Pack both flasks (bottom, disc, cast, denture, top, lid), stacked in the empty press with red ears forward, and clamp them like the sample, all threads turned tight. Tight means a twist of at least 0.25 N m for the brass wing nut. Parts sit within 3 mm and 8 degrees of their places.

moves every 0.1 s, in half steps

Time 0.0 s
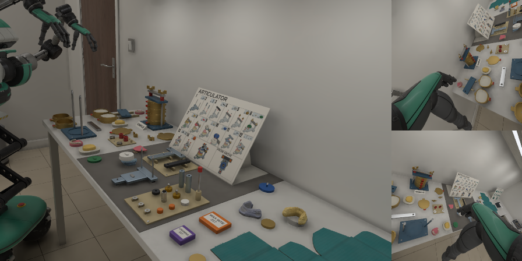C518 R355525581500600500600500492096t515488623i521606624m504606625r487607622l472604602e290519521 L346535687501600500400501508096t515512623i521394624m504394625r487393622l472396602e280543736

hold
B500497503
B500491510
L499498498 B501481520
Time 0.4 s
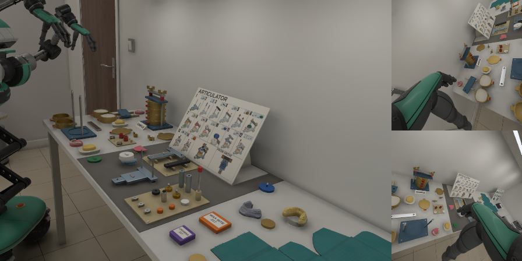C518 R355525582500600500600500493096t515488623i521606624m504606625r487607622l472604602e291519520 L346535687501600500400501507096t515512623i521394624m504394625r487393622l472396602e279543736

B502471531
B502462540
B503455548
B504448556
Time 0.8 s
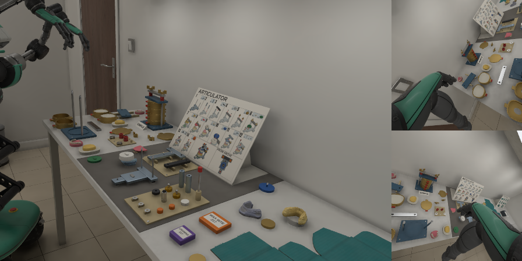C518 R359525580500600500600500506096t515488623i521606624m504606625r487607622l472604602e301519512 L335535683501600500400501493096t515512623i521394624m504394625r487393622l472396602e265543725

B505443563
R501500497 B505439567
B506436570
B506434572
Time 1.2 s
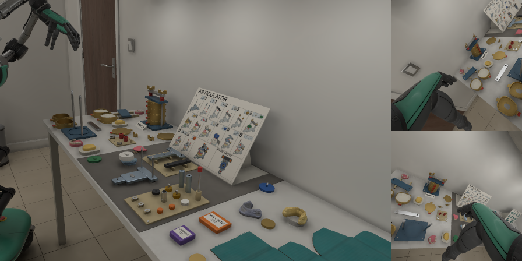C518 R365525579500600500597500526096t515488623i521606624m504606625r487607622l472604602e321519502 L321535676501600500404501474096t515512623i521394624m504394625r487393622l472396602e245543703

B506433572
B506435570
B506438567
B505442563
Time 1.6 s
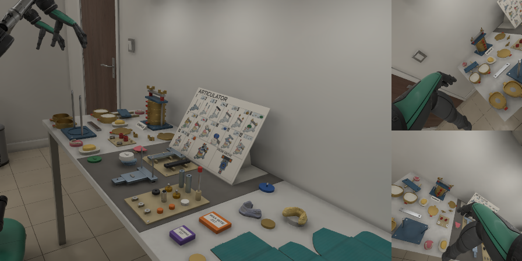C518 R372525579500600500589500545096t515488623i521606624m504606625r487607622l472604602e345519495 L309535665501600501411501454096t515512623i521394624m504394625r487393622l472396602e228543676

B504447557
B503454550
B503462542
B502470533
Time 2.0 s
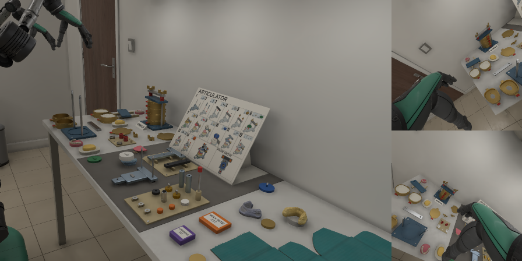C518 R376525580500600500582500557096t515488623i521606624m504606625r487607622l472604602e363519493 L302535656501600501418501442096t515512623i521394624m504394625r487393622l472396602e220543655

B501479523
B500489512
hold
hold
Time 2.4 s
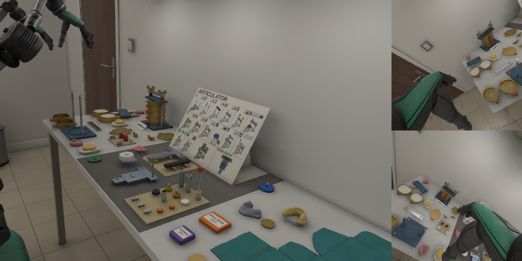C518 R377525581500600500580500560096t515488623i521606624m504606625r487607622l472604602e368519493 L301535655500600501420501440096t515512623i521394624m504394625r487393622l472396602e218543648

hold
hold
hold
hold
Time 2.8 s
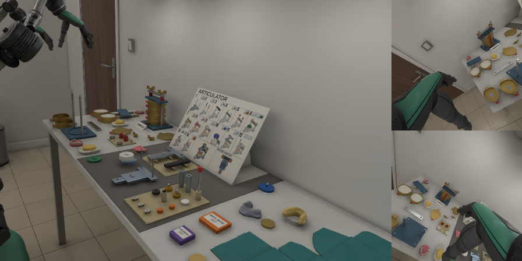C518 R377525581500600500580500560096t515488623i521606624m504606625r487607622l472604602e368519493 L301535655500600500420501440096t515512623i521394624m504394625r487393622l472396602e218543648

hold
hold
hold
R496502502502498504500
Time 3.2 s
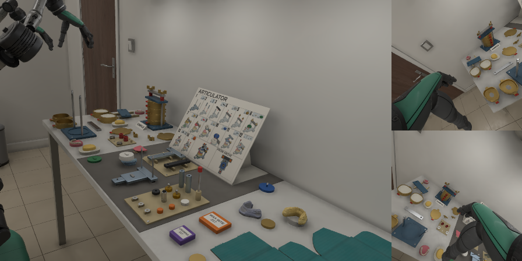C518 R377525581500600500580500560096t515488623i521606624m504606625r487607622l472604602e368519493 L301535655500600500420501440096t515512623i521394624m504394625r487393622l472396602e218543648

R492504506504498507500
R487508511508496512500
R481510516511494517500e505508493
R474512519514492524500e506508490
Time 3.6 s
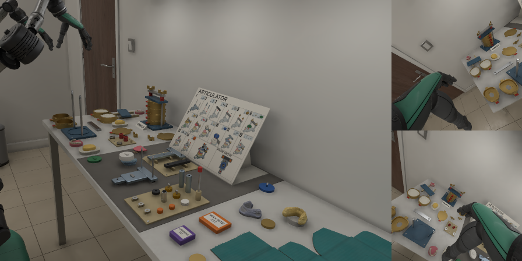C518 R374527584491600504578504562096t515488623i521606624m504606625r487607622l472604602e369520493 L301535655500600500420501440096t515512623i521394624m504394625r487393622l472396602e218543648

R467510523517490530500e508512489
R460508524520490537500e513518489
R453506527524492544500e514520487
R449498527526492549500e514522487
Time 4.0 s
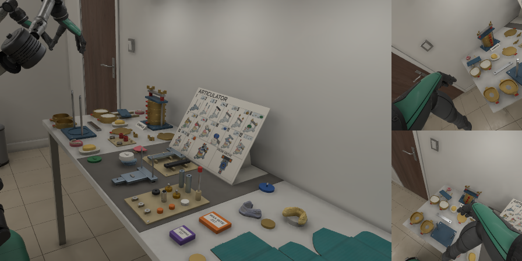C518 R364528590465592517571514569096t515488623i521606624m504606625r487607622l472604602e371523490 L301535655501600500420501440096t515512623i521394624m504394625r487393622l472396602e218543648

R445488525527494556500e514524484
R443476521527496565500e516528483
R444460518529498573500e514528480
R453446514531500581500e514530478
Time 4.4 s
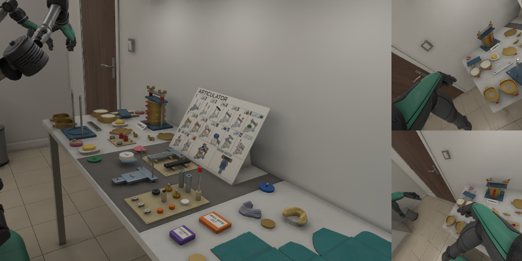C518 R351523595429563531559530575096t515488623i521606624m504606625r487607622l472604602e374528487 L301535655501600500420501440096t515512623i521394624m504394625r487393622l472396602e218543648

R467432510530504588500e515536477
R487418504527508596500e515538475
R508408498525510601500e513536476
R534406492521512608500e511538472
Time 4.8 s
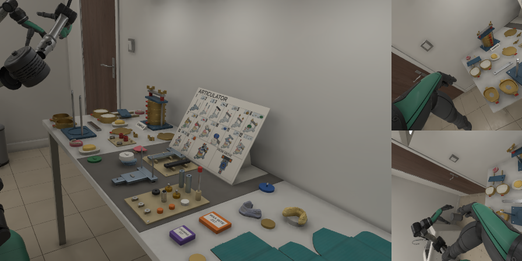C518 R347501597410489543532549581096t515488623i521606624m504606625r487607622l472604602e377536482 L301535655500600500420501440096t515512623i521394624m504394625r487393622l472396602e218543648

R562408485519514611500e509540469
R588420479515514613500e507540468
R608436474512514612500e503538465
R618456469509512609500e500536464
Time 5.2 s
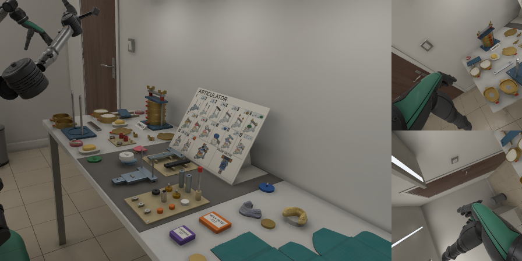C518 R365484594445431546502554584096t515488623i521606624m504606625r487607622l472604602e378543475 L301535655500600500420501440096t515512623i521394624m504394625r487393622l472396602e218543648

R617478463508510603500e499536465
R609498458505510596500e495534462
R594516456502508586500e491534460
R575526457500504578500e490530461
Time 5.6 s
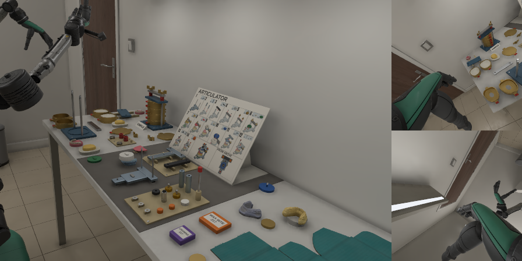C518 R392483584513412546471541587096t515488623i521606624m504606625r487607622l472604602e377551467 L301535655500600500420501440096t515512623i521394624m504394625r487393622l472396602e218543648

R555534458498502568500e487526460
R539540461495500563500e484522459
R534550465490498565500e483518461
R535566472484498572500e482516464
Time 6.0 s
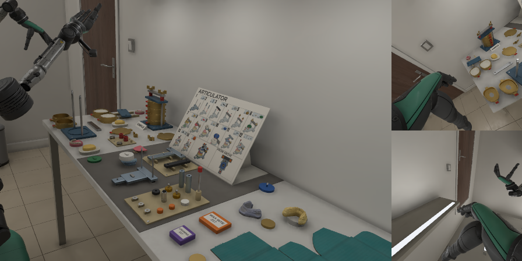C518 R403493577552431550455528585096t515488623i521606624m504606625r487607622l472604602e374555459 L301535655500600500420501440096t515512623i521394624m504394625r487393622l472396602e218543648

R540592478474496588500e483516470
R544608481470498602500e491516482 Le503500501
R542616482469502604500e496514495
R536614478472506603500e501510502
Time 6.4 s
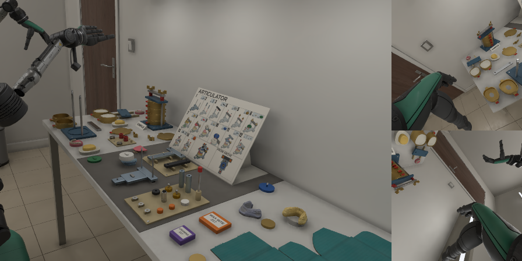C518 R413519573581493558442507581096t515488623i521606624m504606625r487607622l472604602e372559455 L301535655501600501420501440096t515512623i521394624m504394625r487393622l472396602e218544649

R526608472473512600500e504512503
R515600466474516593500e506510508
R506590462474518588500e507508510
R495578458476520583500e507508510
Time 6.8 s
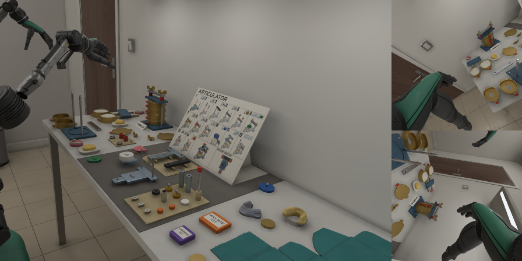C518 R415542564570556544455487588096t515488623i521606624m504606625r487607622l472604602e373561456 L301535655500600500420501440096t515512623i521394624m504394625r487393622l472396602e218543648

R487568455477522576500e507510510
R482560455476522570500e506510508
R480552454477520562500e507510510
R477542458478518555500
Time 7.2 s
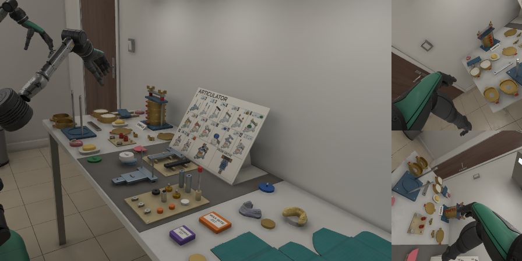C518 R410556554539589523476485596096t515488623i521606624m504606625r487607622l472604602e374563457 L301535655500600500420501440096t515512623i521394624m504394625r487393622l472396602e218544649

R478534460479518548500
R480524463481516543500e504504507
R479520466483514537500e504508507
R481516471484512530500e503506505
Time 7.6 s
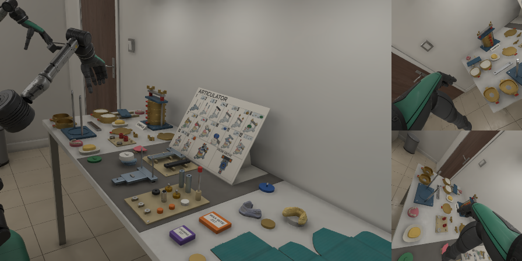C518 R404561545512599507491494599096t515488623i521606624m504606625r487607622l472604602e374564458 L301535655501600501420501440096t515512623i521394624m504394625r487393622l472396602e218543648

R486514476486510522500e501506502
R489508483491508518500e502506504
R492506488493504512500
R496502493496502506500
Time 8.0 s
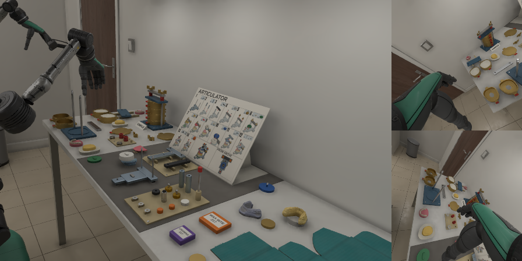C518 R402563542500600500496500600096t515488623i521606624m504606625r487607622l472604602e375565459 L301535655500600500420501440096t515512623i521394624m504394625r487393622l472396602e218543648

hold
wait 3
Li501500500r500511501l500502501
Li502500500m501500500r500542494l502524507
Li502500500m502500500r502563467l506554496
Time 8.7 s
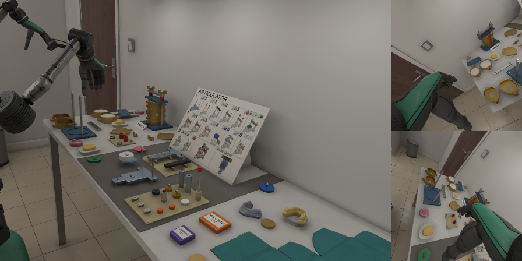C518 R402563542500600500497500600096t515488623i521606624m504606625r487607622l472604602e375565459 L301535655500600500420501440096t515512623i522395624m504394625r487410622l472402605e218543648

Lr503551448l507561468
Ll505539455
Ll501511465
Ll500499484
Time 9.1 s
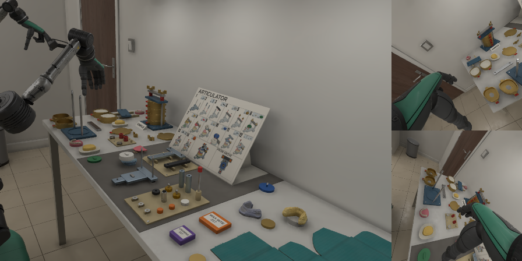C518 R402563542500600500497500600096t515488623i521606624m504606625r487607622l472604602e375565459 L301535655500600500420501440096t515512623i523394624m506394625r490460571l479462566e218543648

Lt500499500r500499495l500499494
L505510496500502500500l501500497
L513528489500506500500
L524554481503510501500r500500499
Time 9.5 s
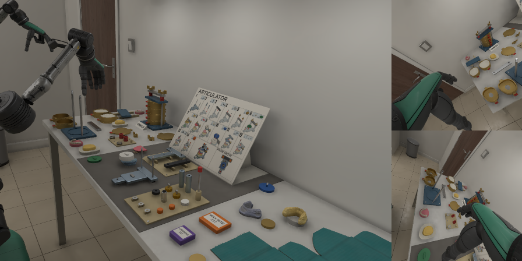C518 R402563542500600500497500600096t515488623i521606624m504606625r487607622l472604602e375565459 L302538654500600501419501441096t515511623i523394624m506394625r490459567l479461560e218544649

L538578473503516501500
L544592467503518501500
L546594466503520501500
L544594467503520501500
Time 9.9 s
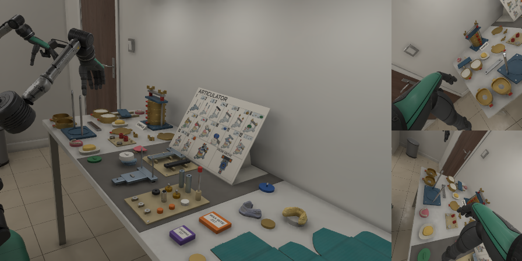C518 R402563542500600500497500600096t515488623i521606624m504606625r487607622l472604602e375565459 L311556648499600503412501452096t515511623i523394624m506394625r490460566l479461560e217549650

L544594467503520501500
L544596467502518499500
L546596466502518499500e512508505
L544594467503520501500
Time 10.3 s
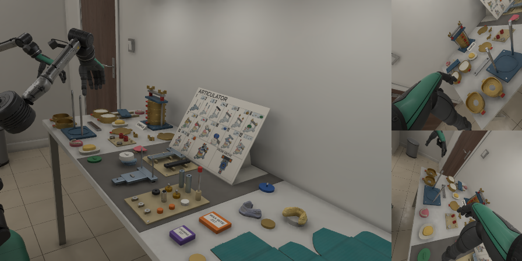C518 R402563542500600500497500600096t515488623i521606624m504606625r487607622l472604602e375565459 L321576641499600505406501465096t515511623i523394624m506394625r490460566l479461560e219553651

L544592467504520500500
L546594466504518500500
L547596468502518499500
L545594469502520499500e546504513
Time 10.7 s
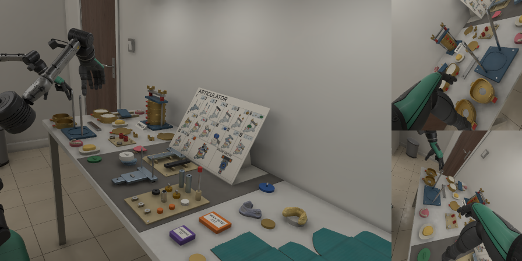C518 R402563542500600500497500600096t515488623i521606624m504606625r487607622l472604602e375565459 L331596634499600508402501478096t515511623i523394624m506394625r490460566l479461560e226554654

L543592470504518500500
L537574475504514500500
L525554483502510499500
L515532490501506497500
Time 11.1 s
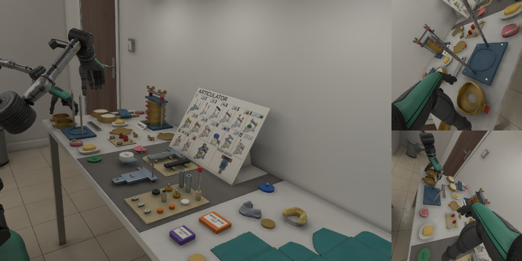C518 R402563542500600500497500600096t515488623i521606624m504606625r487607622l472604602e375565459 L338612629499600510401500489096t515511623i523394624m506394625r490460566l479461560e236556656

L508520494502504499500
L505510497
L504506498500502500500
L504504498
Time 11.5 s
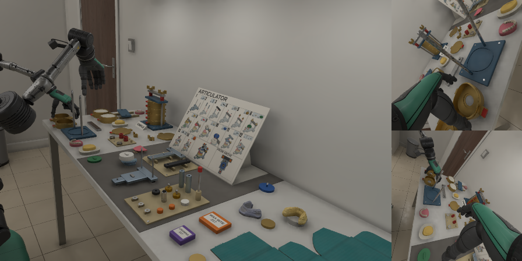C518 R402563542500600500497500600096t515488623i521606624m504606625r487607622l472604602e375565459 L340616628500599510400501492096t515511623i523394624m506394625r490460566l479461560e238556656

hold
hold
hold
L500500500
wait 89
L500510500500502500500
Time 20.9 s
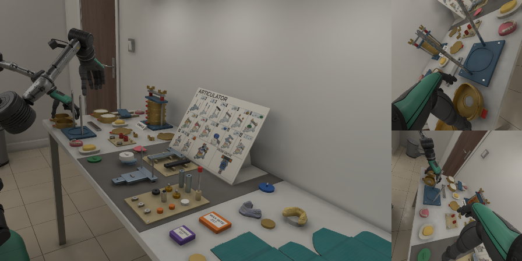C518 R402563542500600500497500600096t515488623i521606624m504606625r487607622l472604602e375565459 L340616628500599510400501492096t515511623i523394624m506394625r490460566l479461560e238556656

L499522498
L499528498
L499526498
L500520500
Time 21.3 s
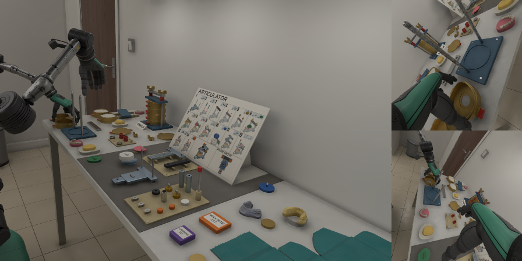C518 R402563542500600500497500600096t515488623i521606624m504606625r487607622l472604602e375565459 L340621628500599510400501493096t515511623i523394624m506394625r490460566l479461560e239558656

L500516500e504498500
L500512500
L500506500
hold
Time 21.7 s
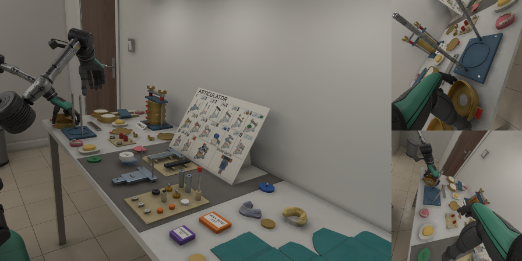C518 R402563542500600500497500600096t515488623i521606624m504606625r487607622l472604602e375565459 L340624628500599510400501493096t515512623i523394624m506394625r490460566l479461560e240558656

hold
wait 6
Lt500500499
hold
Lt500499500
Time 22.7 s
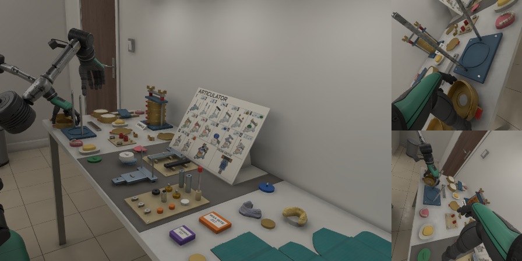C518 R402563542500600500497500600096t515488623i521606624m504606625r487607622l472604602e375565459 L340624628500599510400501493096t515511622i523394624m506394625r490460566l479461560e240558656

Lt500500501
Lt500499501
Lt500500501
Lt500495501i501507501m500504500
Li501508501m500505500
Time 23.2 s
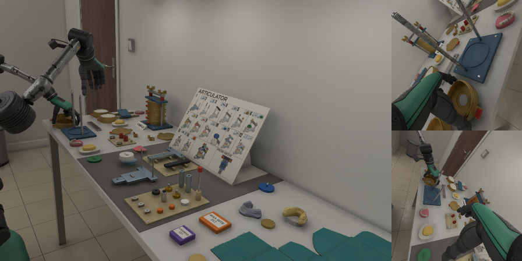C518 R402563542500600500497500600096t515488623i521606624m504606625r487607622l472604602e375565459 L340624628500599510400501493096t515511623i523396625m506395625r490460566l479461560e240558656

Li500507501m500505500
Li499500500m500505500
Lm500505500
Lm500505500
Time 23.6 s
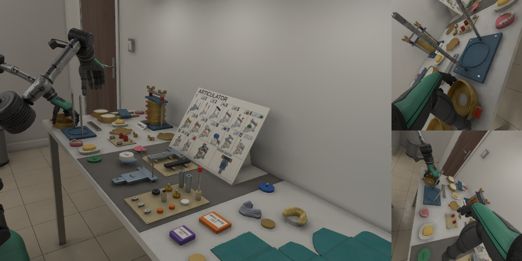C518 R402563542500600500497500600096t515488623i521606624m504606625r487607622l472604602e375565459 L340624628500599510400501493094t515509623i523399625m506402625r490460566l479461560e240558656

Li500501500m500505500
Lm500505500
Lt500494501i500503501m500501500
Lt500481503i500509502m500506500r500500498l500500498
Lt500469503i500515503m500512500r500500497l500500497
Lt501462501i499519502m500517499l501500497
Lr500500497l501500497
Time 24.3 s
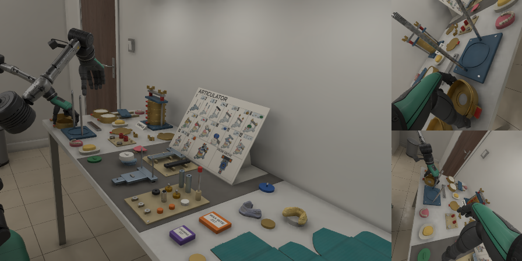C518 R402563542500600500497500600096t515488623i521606624m504606625r487607622l472604602e375565459 L340624628500599510400501493088t515506624i524400625m506405625r490460564l479461557e240558656

Lr500500497
Ll500500497
Lr500500497
hold
L500496500i498519502r500500497l500499498
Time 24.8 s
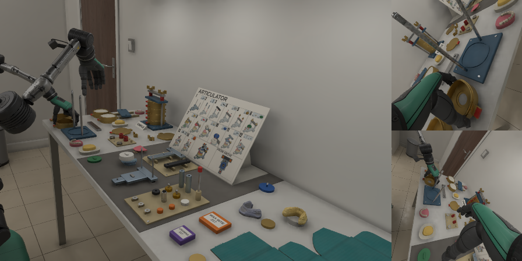C518 R402563542500600500497500600096t515488623i521606624m504606625r487607622l472604602e375565459 L340624628500599510400501493088t515506624i524400625m506405625r491460559l479461554e240558656

L500482500
L500460500
L502428499r499499499l500499499
L501400497
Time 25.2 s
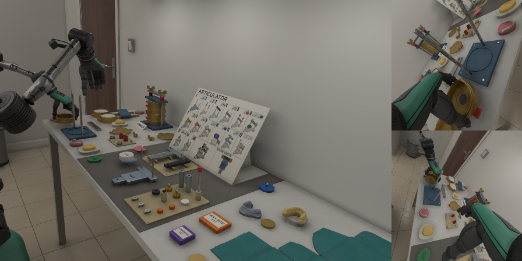C518 R402563542500600500497500600096t515488623i521606624m504606625r487607622l472604602e375565459 L340617628500599510400501493088t515506624i524400625m506405625r490460558l479460552e239556656

L499386498e491462495
L500384500r500499499l500499499e494460492
L503384501e498460492
L502382499
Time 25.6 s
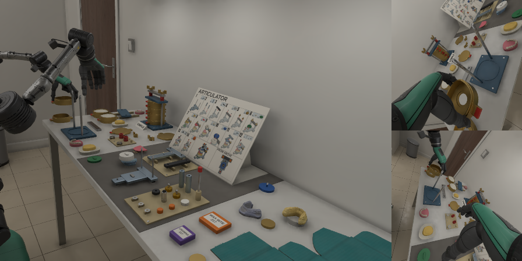C518 R402563542500600500497500600096t515488623i521606624m504606625r487607622l472604602e375565459 L340590628500599510400501493088t515506624i524400625m506405625r490459557l478458551e237549655

L503384496r500498499
L512390488
L532406469e550450484
L553426449e572444478
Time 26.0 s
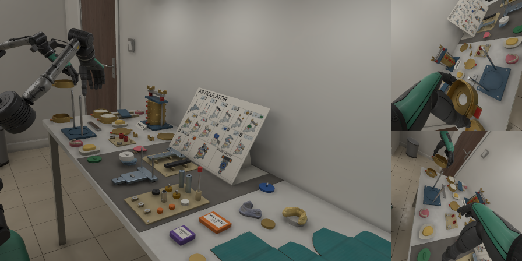C518 R402563542500600500497500600096t515488623i521606624m504606625r487607622l472604602e375565459 L345569624500599510400501493088t515506624i524400625m506405625r490457556l478458551e243540652

L569452433e585450474
L577472425e591458469
L578488424e589464463
R497498499 L570508430
